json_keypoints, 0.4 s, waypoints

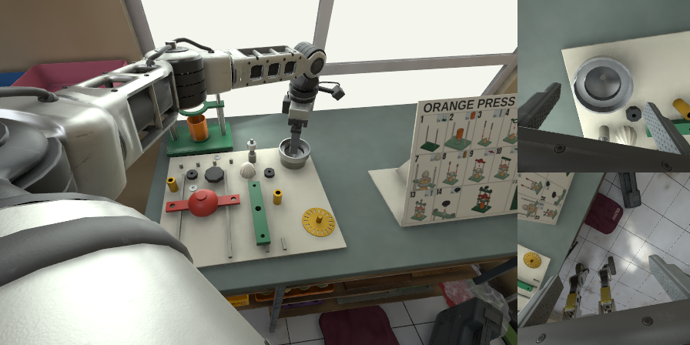R 505 -212 407, 0 0 -100, 0 -100 0, 110. L 565 321 106, 0 0 -100, -88 -47 0, 105. Base. Head 41 48. Camera 99 52 539, 50 44 -74, 66 -75 0
{"right": {"points": [504.4, -212.4, 526.7, 504.7, -147.1, 406.9, 504.8, -277.1, 406.5]}, "left": {"points": [565.2, 321.6, 226.4, 510.2, 291.9, 106.4, 620.2, 351.0, 106.3]}, "base": [0.0, 0.0, 0.000], "head": [0.722, 0.837]}

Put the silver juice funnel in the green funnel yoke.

{"right": {"points": [504.3, -212.3, 526.7, 504.6, -147.0, 406.9, 504.6, -277.0, 406.5]}, "left": {"points": [568.0, 321.2, 176.3, 513.4, 291.6, 56.1, 623.4, 350.7, 56.5]}, "base": [0.0, 0.1, 0.000]}
